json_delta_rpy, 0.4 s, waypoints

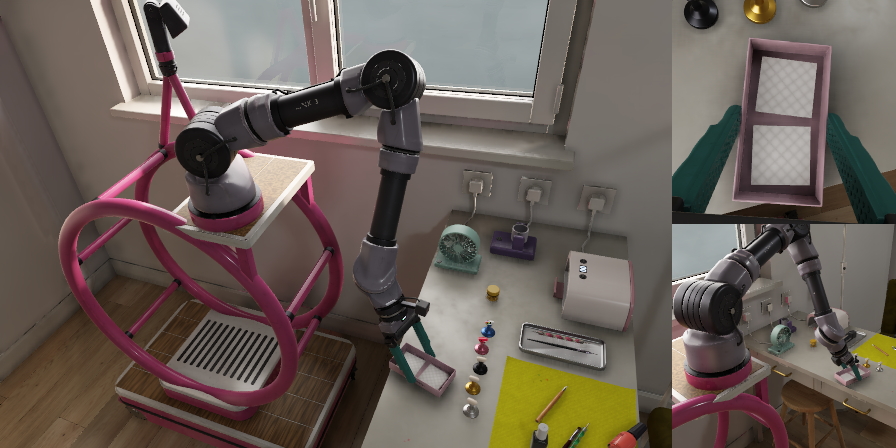R 745 -220 767, 46 -15 -87, -30 -95 1, 69. Camera 909 -921 1694, -35 73 -59, 92 38 -8

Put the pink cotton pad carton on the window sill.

{"arm": {"position": {"x": -3.0, "y": 24.6, "z": 93.7}, "rotation": {"roll": 0.1, "pitch": 0.0, "yaw": 1.4}, "grip": 0.83}}
